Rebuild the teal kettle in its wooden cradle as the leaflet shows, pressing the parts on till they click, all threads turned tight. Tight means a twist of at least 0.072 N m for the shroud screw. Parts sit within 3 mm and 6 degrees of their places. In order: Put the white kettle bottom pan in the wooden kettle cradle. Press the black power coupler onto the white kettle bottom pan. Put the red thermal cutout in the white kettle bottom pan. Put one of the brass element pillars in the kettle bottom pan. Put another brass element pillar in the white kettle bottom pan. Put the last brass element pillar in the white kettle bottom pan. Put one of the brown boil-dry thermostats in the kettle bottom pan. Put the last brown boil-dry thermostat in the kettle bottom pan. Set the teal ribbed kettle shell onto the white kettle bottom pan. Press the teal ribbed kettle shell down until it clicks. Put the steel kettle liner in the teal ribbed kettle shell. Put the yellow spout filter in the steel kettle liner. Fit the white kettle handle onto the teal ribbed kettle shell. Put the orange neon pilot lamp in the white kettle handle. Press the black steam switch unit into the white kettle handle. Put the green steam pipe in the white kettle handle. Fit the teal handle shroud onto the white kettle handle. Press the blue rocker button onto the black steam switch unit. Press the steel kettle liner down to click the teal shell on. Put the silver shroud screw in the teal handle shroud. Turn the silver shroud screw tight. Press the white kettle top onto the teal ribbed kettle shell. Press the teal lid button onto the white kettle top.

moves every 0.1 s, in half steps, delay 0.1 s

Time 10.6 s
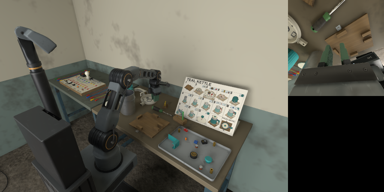C528 R512648512500600499540499408024e467574442

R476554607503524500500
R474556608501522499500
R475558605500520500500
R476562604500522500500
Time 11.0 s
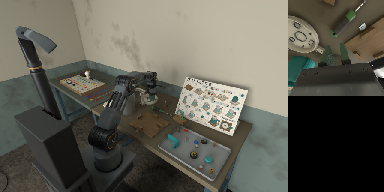C528 R507660534500600499524499403024e469589459

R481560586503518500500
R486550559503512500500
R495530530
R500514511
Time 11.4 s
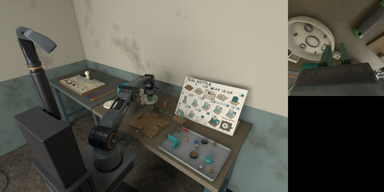C528 R503671550500600500513500401024e470611472

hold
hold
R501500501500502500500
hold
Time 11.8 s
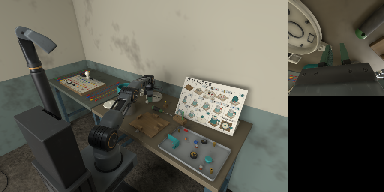C528 R503672551500600500512500401024e470614473

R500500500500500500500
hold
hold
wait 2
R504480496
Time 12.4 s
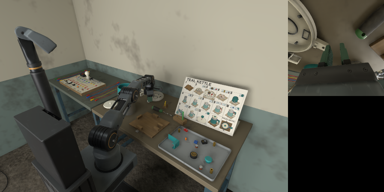C528 R503672551500600500512500401024e470615473

R507456490
R513424482500498500500
R519404474500496500500
R525396466500496500500
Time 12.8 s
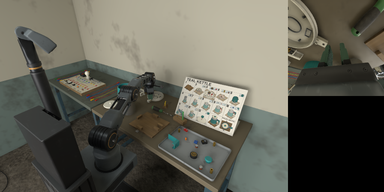C528 R505663549500600500512500401024e470610472

R528396460500496500500
R531398457500494500500
R531406457500494500500
R527438464500496500500
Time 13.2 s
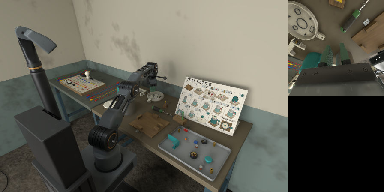C528 R511641541500600500516500401024e472601466

R519470474
R511492485497498500500
hold
hold
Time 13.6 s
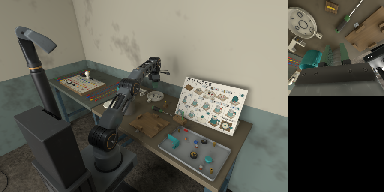C528 R515632535500600500518500402024e474597463

R500500500
hold
B500500505
B500500515
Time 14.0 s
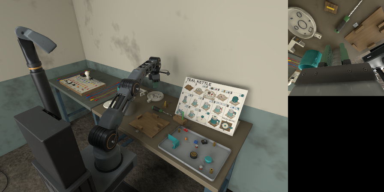C528 R515632535500600499519499402024e473597463

B500500528
R496500501 B500500539
B500500548
B500500556
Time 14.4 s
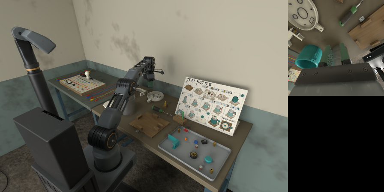C528 R502632542500600500527500404024e469597465

B500500564
R499500501 B500500570
B500500575
B500500579
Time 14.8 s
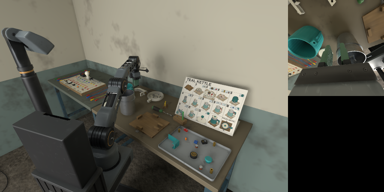C528 R472632552500600500545499411024e455597471

B500500582
B500500582
B500500581
B500500578
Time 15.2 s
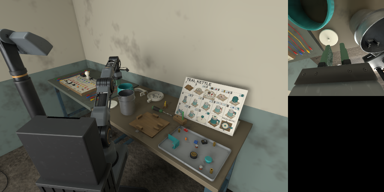C528 R433632557500600500565499424024e435597474

B500500575
B500500569
B500500562
B500500553
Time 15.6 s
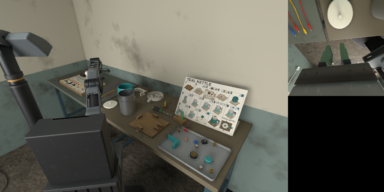C528 R397632553501600500580499439024e417597473

B500500544
R503500500 B500500534
B500500524
B500500512
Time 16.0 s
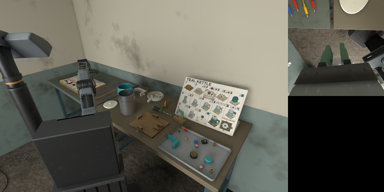C528 R378632548501600500586499450024e407597470

R503500503 B504500504
B516500499
B532500499
B546500499
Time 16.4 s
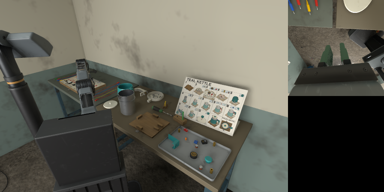C528 R375632551500600500587500451024e404597472

B551500500
R500500500 B548500500
B537500500
B522500500
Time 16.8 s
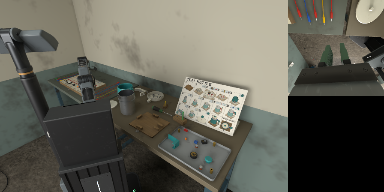C528 R371633571501600500587499451024e400597491

B507500498
R502496496501500501500 B500500491
B499500480
B500500468
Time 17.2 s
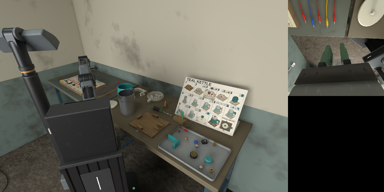C528 R374632575500600500586500449024e400596496

R503502503 B500500458
B500500450
B500500442
R501500501 B500500435
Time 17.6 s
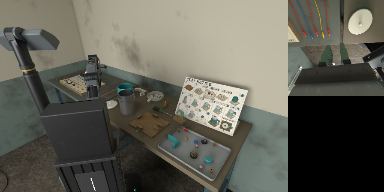C528 R393632581500600500579500439024e408596499

R503500500 B500500429
B500500424
B500500420
B500500418
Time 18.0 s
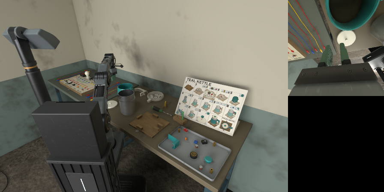C528 R428632584500600500564500424024e425596501

B500500417
B500500418
B500500420
B500500424
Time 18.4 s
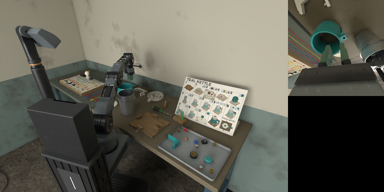C528 R467632579500600500544500410024e444596498

B500500429
B500500436
B500500443
B500500451
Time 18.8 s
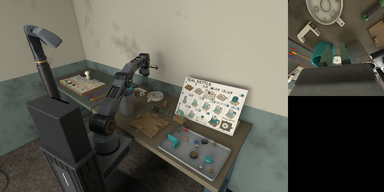C528 R499632567500600500525500403024e461596493

B500500460
R499500501 B500500470
B500500480
R499500501
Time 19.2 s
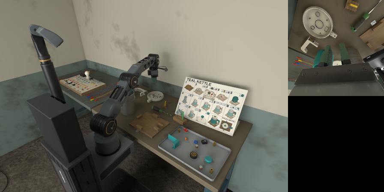C528 R515632558500600500514500401024e469596488

R496500501
hold
hold
hold
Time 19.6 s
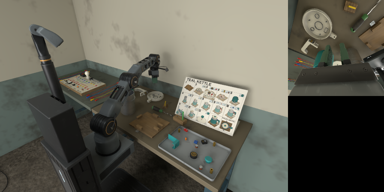C528 R515632558500600500513500401024e470596487

hold
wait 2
R504508504
R508522512
R512554519
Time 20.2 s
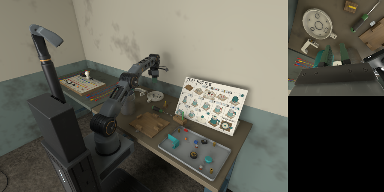C528 R515633558500600500514500401024e470597488

R513584520
R513600520
R515602519
R512602516
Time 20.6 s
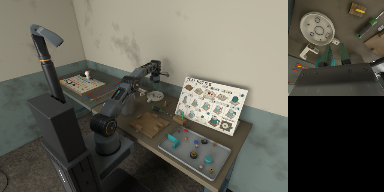C528 R518648562500600500514500401024e472604491

R511598515
R507578510
R505554506
R501526501
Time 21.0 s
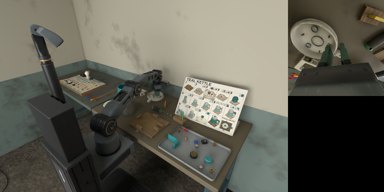C528 R520669565500600500514500401024e475613494

hold
hold
hold
R500500500
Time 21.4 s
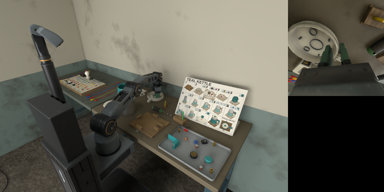C528 R520672565500600500514500401024e475614494

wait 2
R497518497
R496534496
R497538497
R499530499
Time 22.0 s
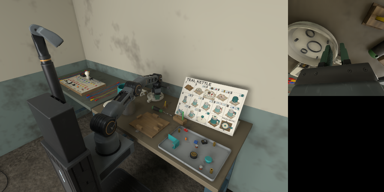C528 R520677565500600500514500401024e475614494

R500518500
hold
hold
R500500500500500500476
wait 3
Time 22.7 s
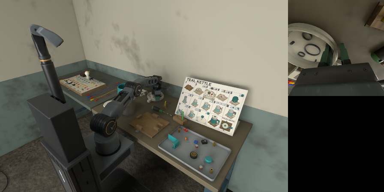C528 R520680565500600500514500401024e475615494

hold
hold
hold
hold
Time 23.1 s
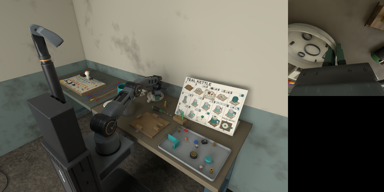C528 R520680565500600500514500401009e475615494

hold
R500500500
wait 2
R500486500
R500474497500498500500
R502464482500490500500
R505466458500480500500
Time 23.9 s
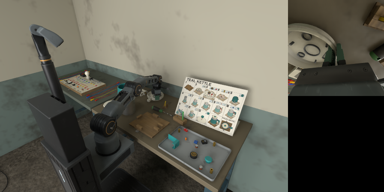C528 R520677564500600500514500401008e475614494

R509464424500464500500
R509468394500450500500
R508472379501440501500
R507478371500434500500
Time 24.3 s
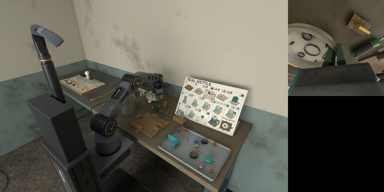C528 R521670546500600500543500410008e472590480

R504484369500432500500
R501486368500430500500
R495490368500428500500
R491494369500426500500
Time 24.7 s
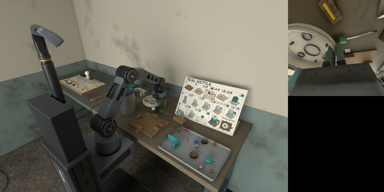C528 R521667522500600500578500437008e469578468

R485502369500426500500
R481508373499428499500
R483516402499444499500
R487522436499464501500
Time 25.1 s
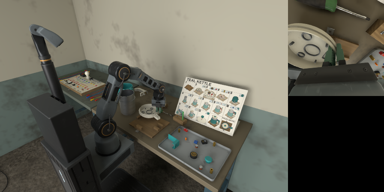C528 R518667495501600501599500486008e463568452

R494518470499482501500
R498506489
hold
hold
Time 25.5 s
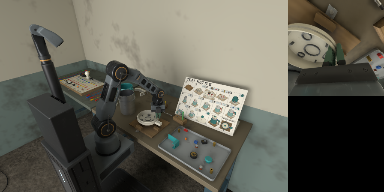C528 R516670486500600500600500503008e461566449

hold
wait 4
R501504499499498501500
R501508499
R501510499499500501500
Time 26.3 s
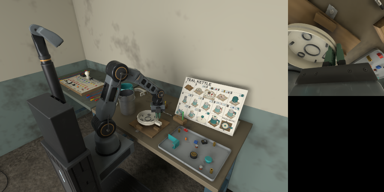C528 R516670486500600500600500503008e462567449

R500512500
R500514500
R500514500
R500512500
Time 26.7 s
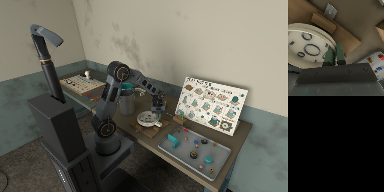C528 R516673486500600499600500503008e463567450

R500512500
R500512500
R500512500
R500508500
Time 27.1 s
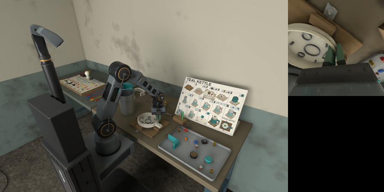C528 R516676486500600499600500503008e465568451

hold
hold
R500500500
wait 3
R500500500500500500510
R500500500500500500505
hold
hold
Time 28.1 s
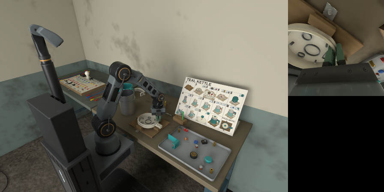C528 R516677486500600499600500503008e465569452

hold
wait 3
R500492500
R500482500
R500466500
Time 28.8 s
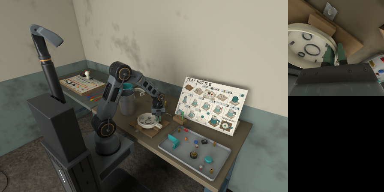C528 R516676486500600499600500503013e465568451

R502454496
R509456483500504500500
R521468464500508500539
R541480432500514500500
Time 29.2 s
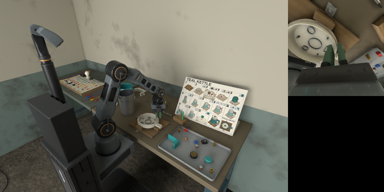C528 R517668485500600499600500502013e461566448

R556486405500518500500
R564492389500520500500
R565498388500522500500
R564504389499522499500
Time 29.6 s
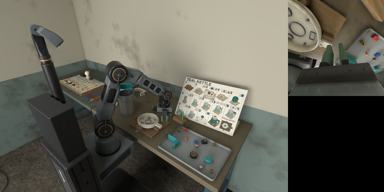C528 R529664463500600500599500488028e464566440

R565506388499522499500
R564510387499522499500
R564512389500522500500
R564516389500522500500
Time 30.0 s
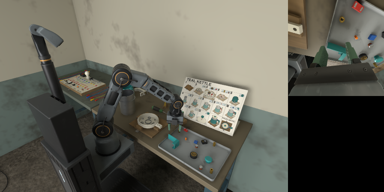C528 R540665443500600500597500474052e470568435

R564518389499520499500
R564524389497520500500
R559528396497520500500
R547532421499516499500
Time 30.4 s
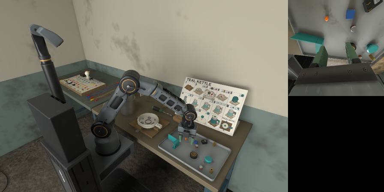C528 R555670416499600500591501458052e484577424

R532530449499510499500
R515520475500506500500
R505508493500502500500
R500502500
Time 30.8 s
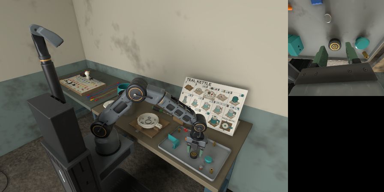C528 R560675407500600500588500452052e488582421

hold
hold
hold
hold
hold
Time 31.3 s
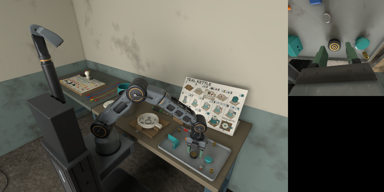C528 R560675407500600500588500452052e489582421

R496512501
R490524501
R493528501
R496524501
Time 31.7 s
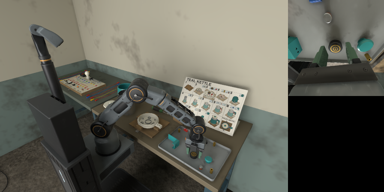C528 R559678407500600500588500452052e489582421

R500514500
hold
R500500500
R500500500500500500460
R500500500500500500460
R500500500500500500460
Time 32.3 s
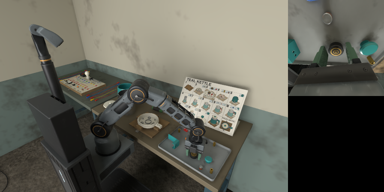C528 R559681407500600500588500452052e490583421

hold
R500500500500500500460
R500500500500500500460
hold
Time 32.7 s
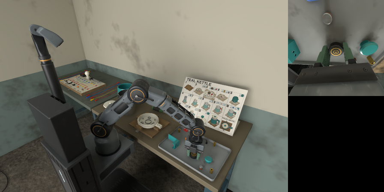C528 R559681407500600500588500452038e490583421

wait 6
R500490500
R499478501
R494464508
R484456521500498500500
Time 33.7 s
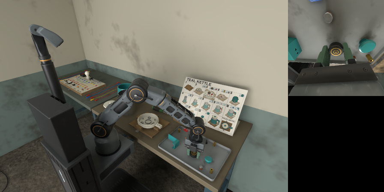C528 R558678407500600500588500452038e489582421

R461450549500494500500
R439450575500492500500
R426458590500492500500
R424470595501490501500
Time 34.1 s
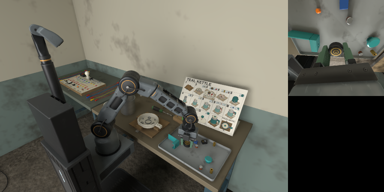C528 R549668419501600500590499456038e480574426

R422480599501490501500
R420486599501490501500
R420492599501490501500
R420496599501490501500
